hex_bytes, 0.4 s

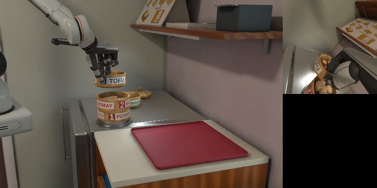R -162 239 1180, 11 95 31, 33 -33 89, 4, tips 21 53 176, 34 78 178, 9 79 178, -14 60 80, -31 59 73. Base. Camera 440, 0 26 97, 100 0 0

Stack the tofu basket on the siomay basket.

6785D97858B77BA8D6FFF8008008008008008008008008007F78127F2800800800800800800
